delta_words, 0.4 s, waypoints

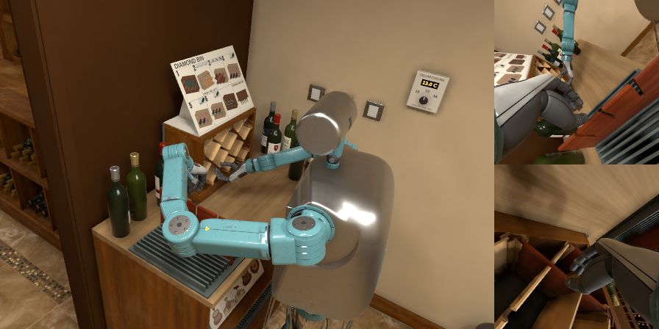R -32 907 1432, -81 -1 58, -40 73 -56, 18, tips 15 31 124, 21 63 125, 4 63 125. L -111 792 1087, -11 99 8, -54 0 -84, 18, tips 15 -30 124, 21 -63 125, 4 -63 125. Base. Camera 1053, 5 52 85, 100 -10 0

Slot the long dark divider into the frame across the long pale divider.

R right 0 open 1t500500500i500500500m500500500 L left 1 down 22 near 1 tipaway 0 open 1t500501500i500500500m500500499 B500500500
